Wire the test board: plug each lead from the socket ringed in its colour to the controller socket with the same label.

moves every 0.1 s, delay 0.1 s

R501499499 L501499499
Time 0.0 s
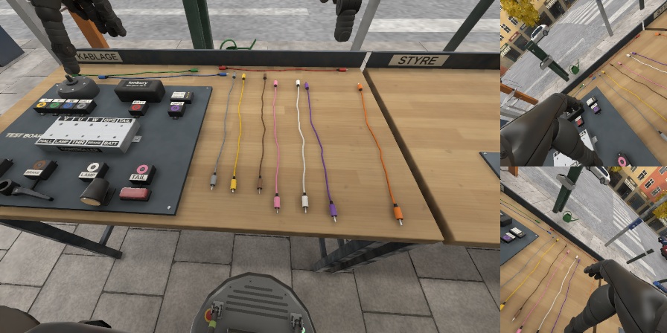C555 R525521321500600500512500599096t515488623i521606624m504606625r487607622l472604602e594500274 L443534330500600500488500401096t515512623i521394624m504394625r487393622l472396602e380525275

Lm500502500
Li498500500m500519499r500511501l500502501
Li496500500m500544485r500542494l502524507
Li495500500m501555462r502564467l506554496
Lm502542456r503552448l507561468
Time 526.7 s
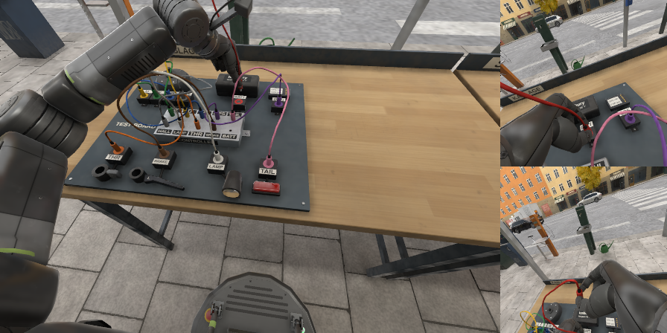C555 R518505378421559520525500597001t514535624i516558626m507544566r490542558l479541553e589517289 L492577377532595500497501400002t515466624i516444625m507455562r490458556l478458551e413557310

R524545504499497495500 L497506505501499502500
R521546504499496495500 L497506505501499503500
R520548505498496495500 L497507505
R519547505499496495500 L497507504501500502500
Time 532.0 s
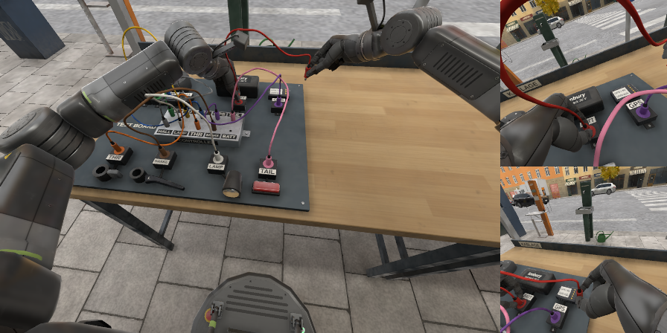C555 R541574384433574508512500599001t514535624i516558626m507544566r490542558l479541553e607551287 L489591382531595502498503400001t516465624i516443626m507455562r490457556l478458551e412564309

L500509497t504466483i508535480
L500510497498500502500i507536479
L499511497
L499512497
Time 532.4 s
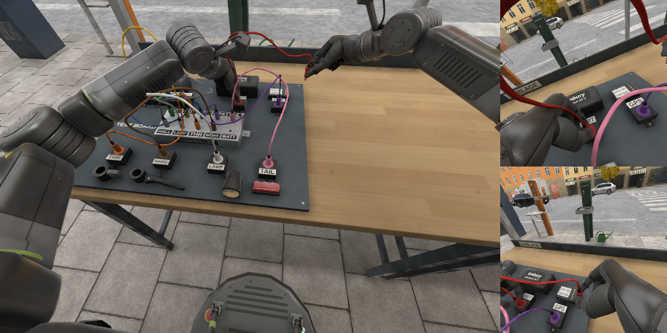C555 R540574384433574508512500599001t514535624i516558626m507544566r490542558l479541553e607551287 L489591382529596502497503400000t516464624i516443626m507455562r490457556l478458551e412564309

L499513497
L500514497e500502500
hold
hold
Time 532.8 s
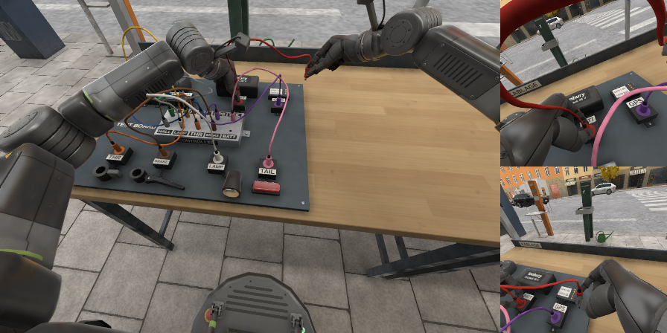C555 R541574384433574508512500599001t514535624i516558626m507544566r490542558l479541553e607551287 L489592382529596502497503400000t517464624i516443626m507455562r490457556l478458551e412564309

hold
L498510497t503465482i508537478
hold
hold
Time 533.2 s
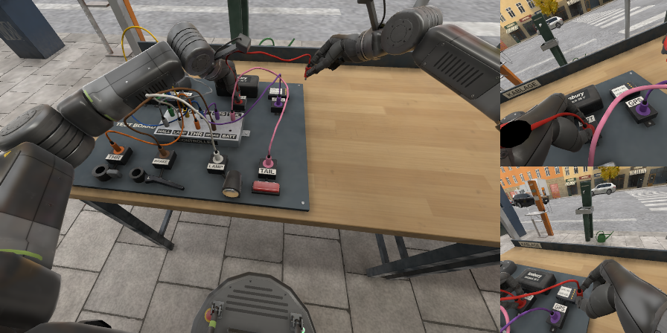C555 R540574384433574508512500599001t514535624i516558626m507544566r490542558l479541553e607550287 L489592382529596502497503400000t517464624i516443626m507455562r490457556l478458551e412563309

hold
Lt504463480i509540476
L498511497i509540475
L498512497
L498513497t504463480
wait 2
L499507498499500501500
L500501499500500500500
L500500499
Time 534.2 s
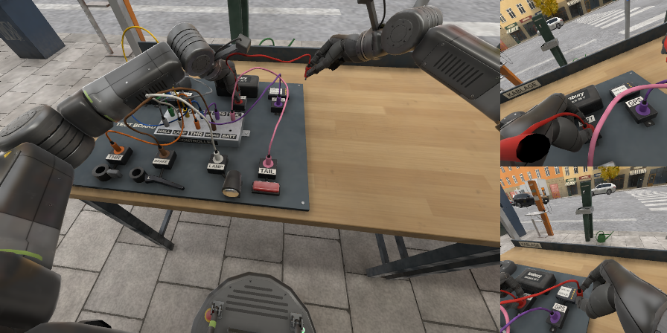C555 R541574384433574508512500599001t514535624i516558626m507544566r490542558l479541553e607550287 L489592382529596503497504400000t517464623i516443626m507455562r490457556l478458551e412563309

L499499499
hold
L499498499
hold
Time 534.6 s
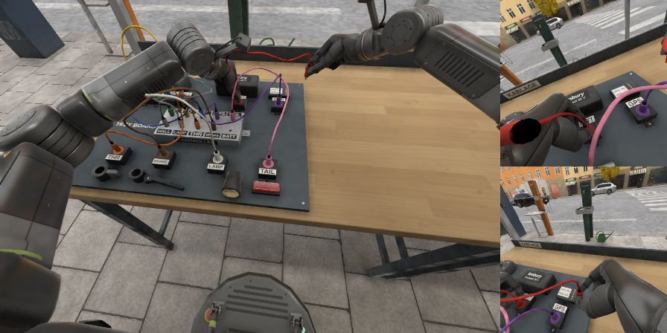C555 R540574384433574508512500599001t514535624i516558626m507544566r490542558l479541553e607550286 L489591381529596502497503400000t516464624i516443626m507455562r490457556l478458551e412563308

hold
Lt504465482i508537478m500501501
Lt501480492i504522490m500502504r500502503l500501501
Lt499498499i500502498m499500506r500501505l501501504
Lt499505501i499494500m499501507r500502506l501502505
Lt499505501i498494500
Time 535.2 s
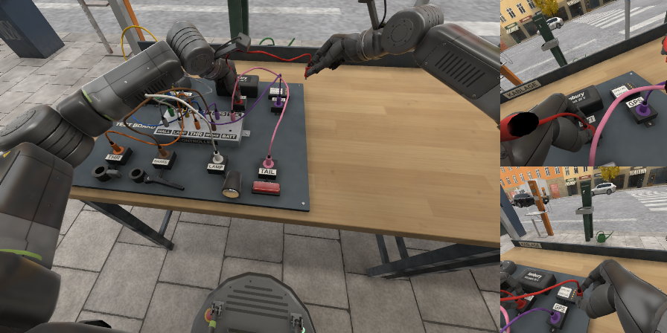C555 R540574384433574508512500599001t514535624i516558626m507544566r490542558l479541553e607550286 L489591381529596502497503400002t516465624i516442626m506456567r490459560l478459554e412563308

Lt499505501i499495500m500500502r500500502
Lt499502500m500500502r500500502l500500502
Li500499500m500500502r500500502
R498493498 L498496499t500501500i500498500m500500502r500501503l500500502
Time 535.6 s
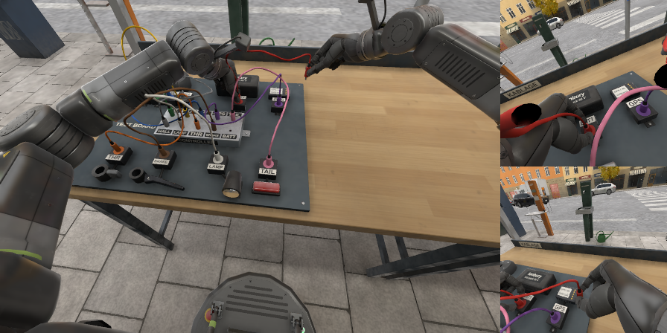C555 R541574384433574508512500599001t514535624i516558626m507544566r490542558l479541553e607550286 L489591381529596502497503400009t515470625i515437625m506456571r490459563l478460557e412563308

R495482496500501500500 L494490499i500499500m500500502r500500502
R491470494500502500500 L488482499m500500502
R488463491500503500500 L482476499l501500501
R483462488500504499500 L475473499500500499500
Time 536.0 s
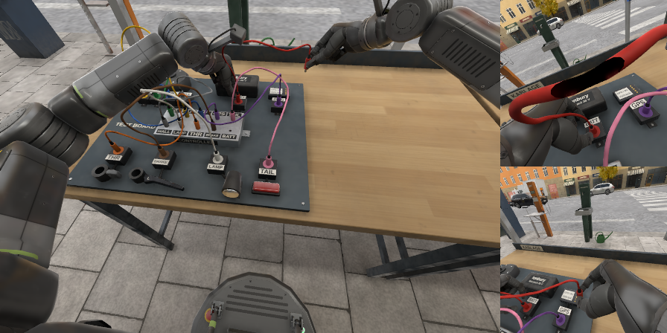C555 R538566382433574509514500599001t514535624i516558626m507544566r490542558l479541553e607547286 L486587381529596502497503400010t515471625i515436625m506456574r490460566l478460559e410562308

R476467484501505499500 L468473499500499497500
R467475478501507499500e495476500 L459477498499498494500l500501501e473494485
R459483473501510499500 L451482497499498490500e466498478
R453490469501512499500 L444488495499497486500t500495500i500505500e462504472
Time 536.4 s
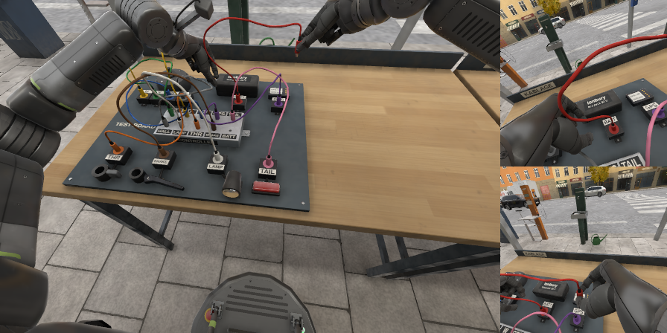C555 R527554375435575516522499597001t514535624i516558626m507544566r490542558l479541553e605538286 L472577381534594502499503400010t515471625i515436625m506456574r490459566l479461560e402558304

R449496466501512500500 L440494494499496484500e461507467
R448500465500512500500 L440498494499496484500t500498500i500501500
R447499465500513500500 L442498495499497484500t501489497i502510497m500500499r500500499l500500499
R451501468500513499500i501493498 L449498495499497485500t500499500i500501500m500500501r500501500
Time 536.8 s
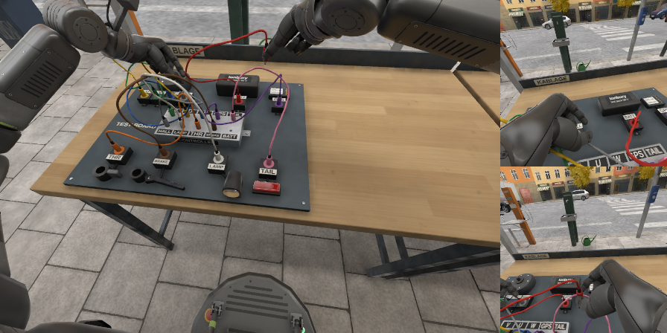C555 R507552362440575527539497592001t514535624i516558626m507544566r490542558l479541553e598529289 L448574379554584504504502400004t515467625i516439625m506456574r490459566l479461560e386560290

R456504471501511499500 L457499495500497488500m500500501
R465511476500509500500 L472499496500498492500m500500501r500500501l501500500
R475517482500506500500e471497509 L488498498
R486524489500504500500 L499498499500500499500m500500499
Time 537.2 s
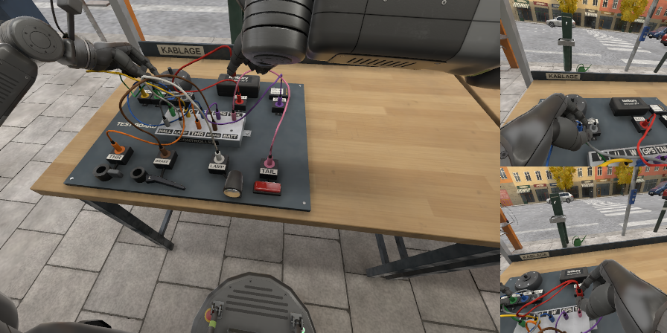C555 R491556352446575537552496585001t514535624i516558626m507544566r490542558l479541553e583525295 L434574378566575505508500400002t515465625i516441625m506456575r490460566l479461559e379562280

R495529494
R499534497
R500535499e498518506
R500534499e498516505
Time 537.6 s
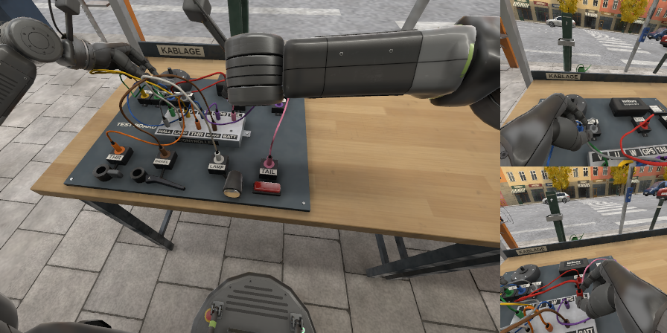C555 R488569350447575538554496584001t514535624i516558626m507544566r490542558l479541553e577529298 L433574378567574505508500400002t515466625i516441625m506456574r490460566l479461559e378562280

R501532499
R501528498
R501524498
R500516496
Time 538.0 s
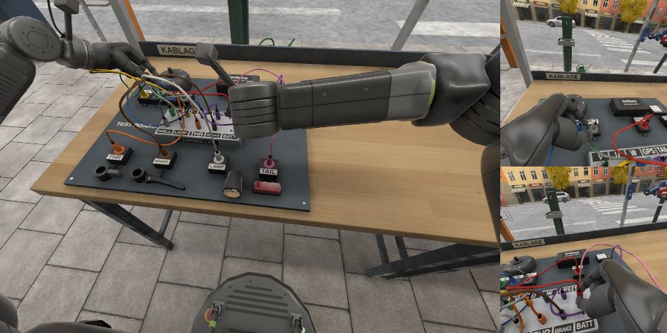C555 R488581350447576538554496584001t514535624i516558626m507544566r490542558l479541553e577536300 L433574378566575505508500400002t515466625i516441625m506456574r490460566l479461559e378562279

R499507490
R499501488e498497500
hold
hold
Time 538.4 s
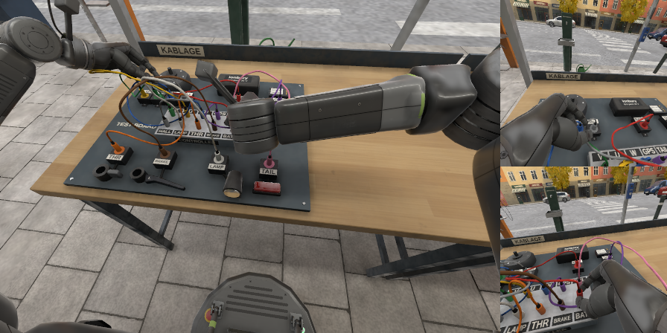C555 R487585347446575538554496584001t514535624i516558626m507544566r490542558l479541553e577539300 L433574378566575505508500400002t515466625i516441625m506456574r490460566l479461559e378562280

hold
hold
R501498499
hold
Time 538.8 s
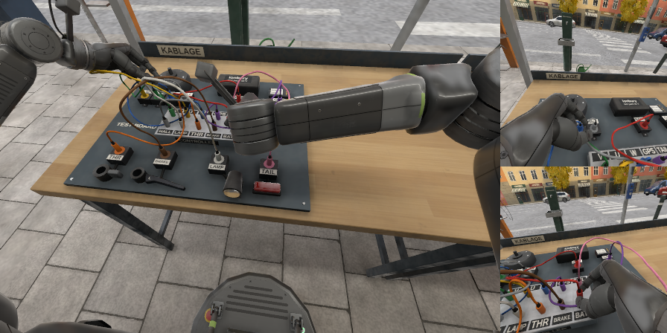C555 R487585347447576538554496584001t514535624i516558626m507544566r490542558l479541553e576538300 L433574378566575505508500400002t515466625i516441625m506456574r490460566l479461559e378562280

hold
R502498499
hold
R502498499
hold
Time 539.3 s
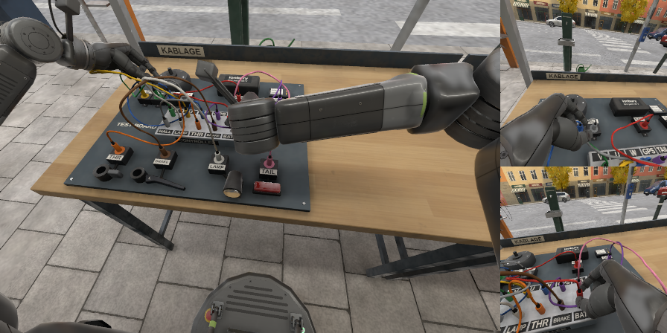C555 R487585347447576538554496584001t514535624i516558626m507544566r490542558l479541553e577538300 L433574378566575505508500400002t515466625i516441625m506456574r490460566l479461559e378562280

hold
R500503499
R500506499
R501508499
R501506499
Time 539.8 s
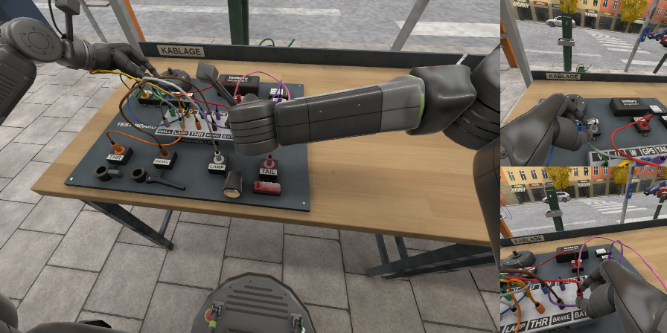C555 R487586347447576538554496584001t514535624i516558626m507544566r490542558l479541553e577539301 L433574378566575505508500400002t515466625i516441625m506456574r490460566l479461559e378562280

R501506498
R500506498e499511502 L502498498
Re499511502
R501502499i501492498 L501499499
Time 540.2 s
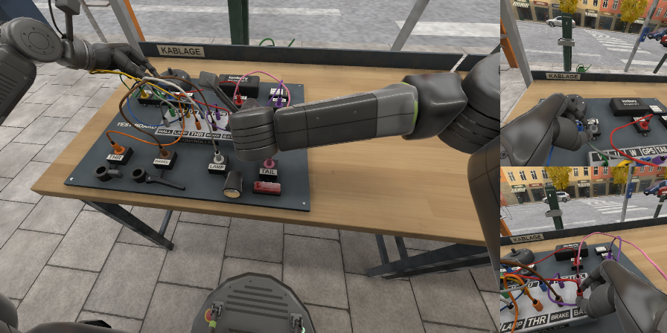C555 R487589347447575538554496584001t514535624i516558626m507544566r490542559l479541553e577541301 L434574378566575505508500400002t515466625i516441625m506456574r490460566l479461559e378562280

Rt501508498i501491497
Rt501509498i501489497m500501499r500500499l500500499
Rt501510497i502488496m500501498r500501498
R501501498501501500500t502517494i503483493
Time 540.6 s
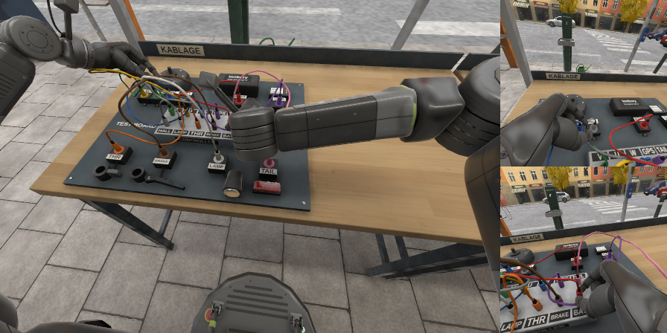C555 R487589347447575538554496584001t515535624i516558626m507544565r490542558l479541553e577542301 L433573377566575505508500400002t515466625i516441625m506456574r490460566l479461559e378562280

R500502497504504499500t502522492i504477490l500501499e493507502
R500502496505504499500t502523491
R500503497m500500499r500500499e496513502
R501504498501501500500e500516502
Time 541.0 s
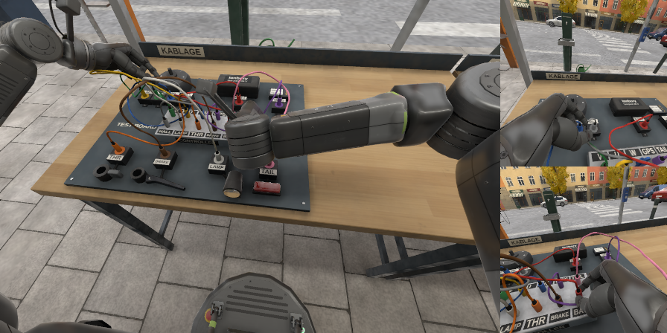C555 R487589346448574543557492582000t515536624i518557626m507545564r490543557l478542552e575545302 L434574378566575505508500400002t515466625i516441625m506456574r490460566l479461559e378563280

R502505499e500516501
R501506499e500514500
R501507499e500514500
R501507499e500513500
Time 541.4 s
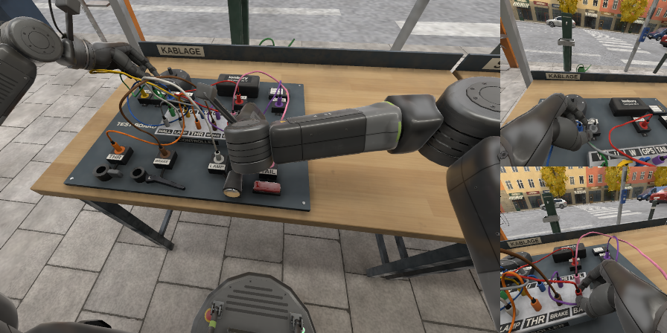C555 R487590346449573544558491581000t515536624i519557626m507545563r490543556l478542551e575550302 L434574378566575505508500400002t515466625i516441625m506456574r490460566l479461559e378563280

hold
hold
hold
hold
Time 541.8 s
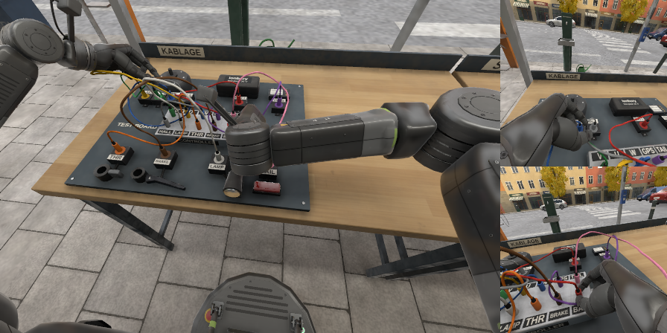C555 R487591346448573545558491581000t515537624i519557626m507545563r490543556l478542551e576553302 L434574378566575505508500400002t515466625i516441625m506456574r490460566l479461559e378563280

Rt503521492
Rt502515495i500483493m500499502r500499502l501499501
Rt501504498i498494497m499499506r500497504l501498505
Rt500495500i497504499m499499510r500498508l500499505
R501505500t500495501i498506500m500499509r500499507l500499504
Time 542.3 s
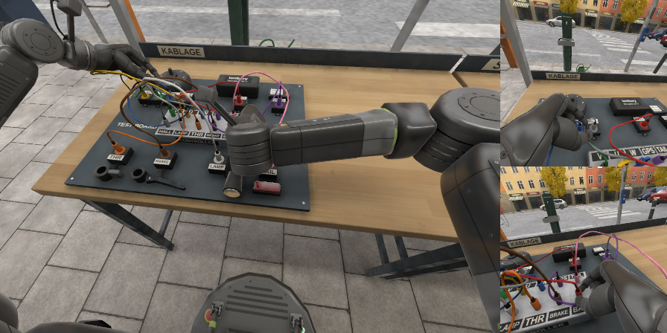C555 R488591346449573545558491581000t516536624i517557625m506544567r490541559l479540554e576553302 L434574378566575505508500400002t515466625i516441625m506456574r490460566l479461559e379563280

Rt499495501i498506500
R500498499499500499500t500494501i499505501m500500502r500500502l500500502
R500496500494499493500t499493500r500500502l500500502
R498493502488498486500r500500501
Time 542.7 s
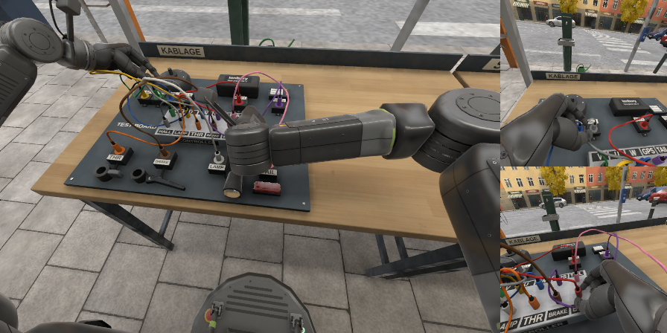C555 R487592346450575543557492581008t516531624i515564626m506543574r490540565l478540557e575553302 L434574378566575505508500400002t515466625i516441625m506456574r490460566l479461559e378562280

R497491503485497483500t499496500
R497490502484497482500t499499500l501500501
R498491502483498482500t500502500e473478502
R498492502484498484500l501499501e472480501
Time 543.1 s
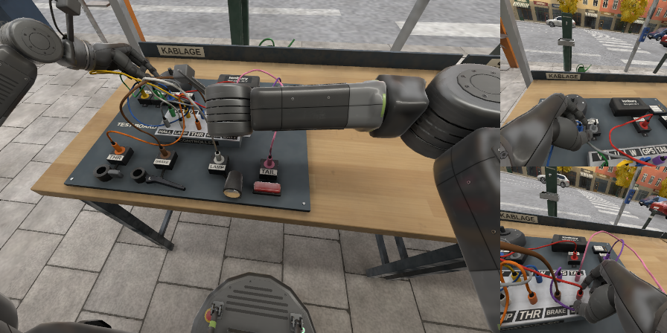C555 R487590347469592524553496585013t515526624i515565626m506543574r490540566l479540559e569545303 L434574378566575505508500400002t515466625i516441625m506456574r490460566l479461559e378562280

R498495501490499490500
R500497499
hold
R502499499500500500500
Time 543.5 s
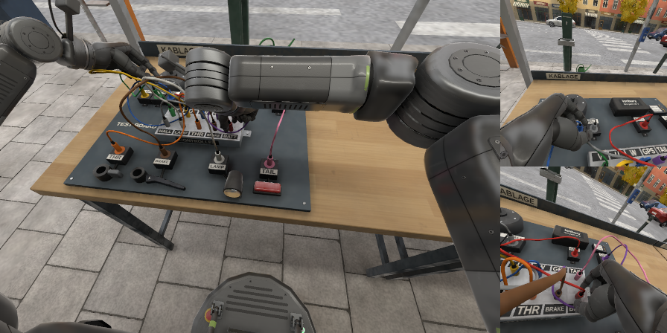C555 R487588347481597512552500586011t515529624i515565626m506543574r490540566l479539560e561540303 L434574378566575505508500400002t515466625i516441625m506456574r490460566l479461559e379562279

hold
R500499499
hold
hold
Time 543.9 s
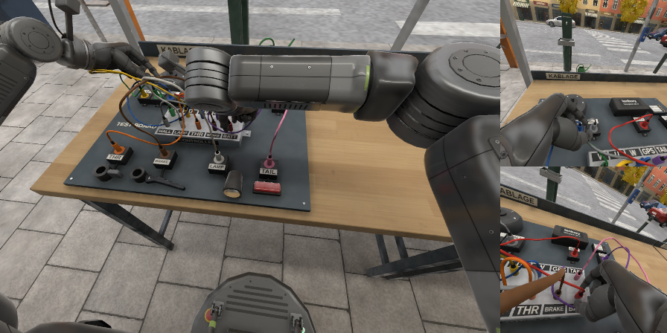C555 R487588347481597511552500586011t515529624i515565626m506543574r490540566l479539560e561540303 L434574378566575505508500400002t515466625i516441625m506456574r490460566l479461559e379562280

R500499498
R499498497t500504500i501493499
hold
Rt500504500i501494500
Rt500504500i500498500
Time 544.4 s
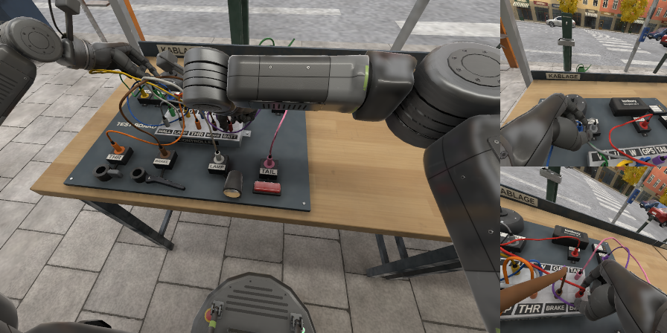C555 R486588346481597512552500586005t515531624i516560625m506543574r490540566l479539560e561540303 L434574378566575505508500400002t515466625i516441625m506456574r490460566l479461559e378562279

R501500499i499501500
Rt499500500i500497499
R502500500498499501500t501514495i503483494m500500498r500500498l500500499
R503500502496498503500t503527488i506470486m500500497r500500497l500500497
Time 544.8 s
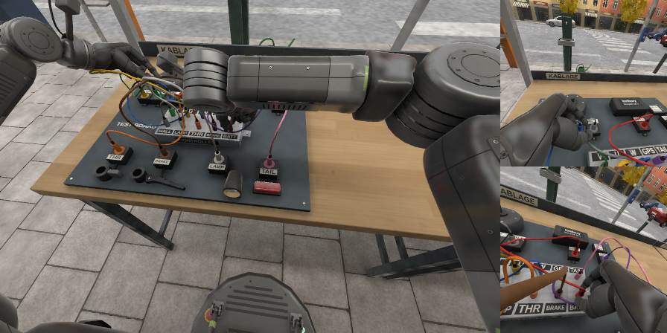C555 R486588346481597511551500586003t515533624i516559625m506543574r490540566l479539560e561540303 L434574378566575505508500400002t515466625i516441625m506456574r490460566l479461559e379562280

R503501502495499503500t505536481i508464479m500500497
R502503500m500500497r500500497l501500497
R501505498t504535482m500500497r500500497l501501497
R500508497i508465479m500500497
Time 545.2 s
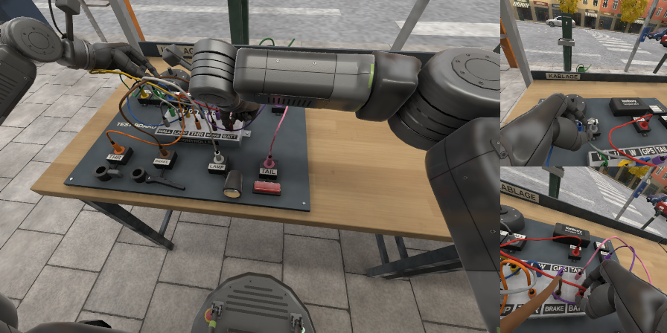C555 R487589347478597506550506586000t516536623i516557625m506544570r490540562l479539556e562541303 L434574378566575505508500400002t515466625i516441625m506456574r490460566l479461559e378562280

R501511497t504535482i508464479m500500497r500500497l500500498
R501513497m500500497l500500498
R501514497m500500497r500501497l500500498
hold
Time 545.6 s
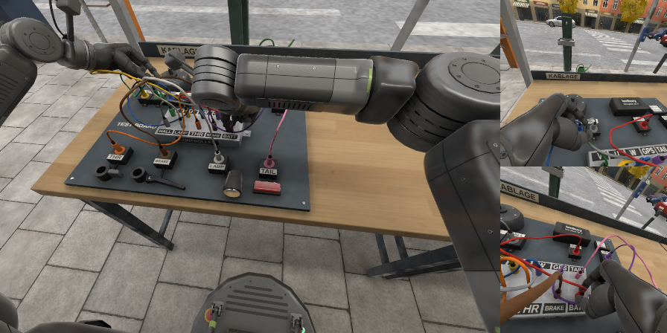C555 R487590347477597507550505586000t516536623i516557625m506544567r490540559l479540553e563542303 L434574378566575505508500400002t515466625i516441625m506456574r490460566l479461559e378563280

Rm500500497l500501499
Rr499501498l500501499
hold
R500509497m500501499l500501499
R500505498499500500500r500502499
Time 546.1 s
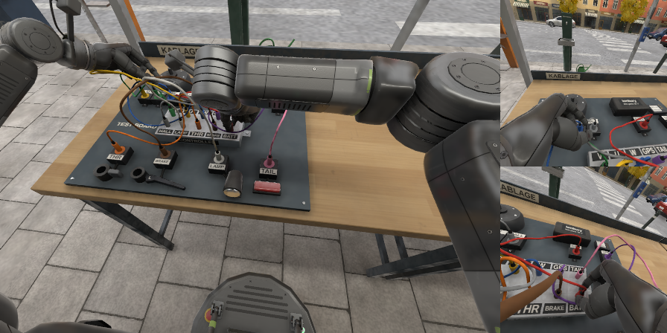C555 R487590347477597507550505586000t516536623i516557625m507544564r490542556l478541552e563542304 L434574378566575505508500400002t515466625i516441625m506456574r490460566l479461559e379563280

R500501499500500500500
R500500499
R500499498
hold
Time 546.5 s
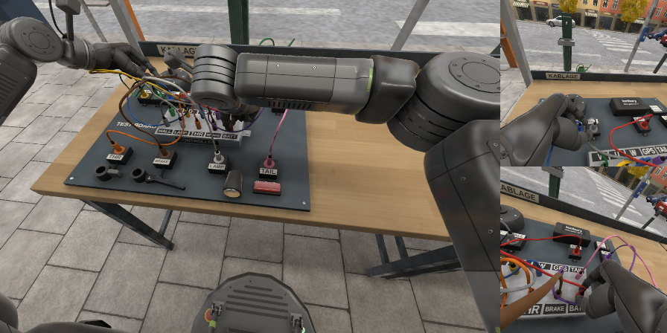C555 R487590347477597507551505586000t516536623i516557625m507545563r490543556l478541551e563542303 L434574378566575505508500400002t515466625i516441625m506456574r490460566l479461559e379562280

R500499498
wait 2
Rt504532484i507466481r500500501
Rt502518493i504481492m500499505r500499502l500499501
Rt500501500i500499499m500499509r500499505l501498505
